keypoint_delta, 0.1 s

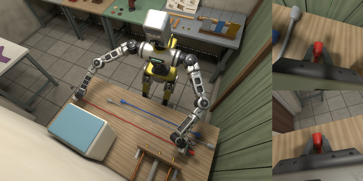R -656 1153 652, -55 78 30, 47 0 88, 29. L 299 1153 156, 57 77 -30, -46 0 -89, 29. Base. Camera 1172, -7 86 51, 100 8 0

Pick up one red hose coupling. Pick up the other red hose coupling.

R501491499513500526486500475 L499491499505500510496500492 B500500500
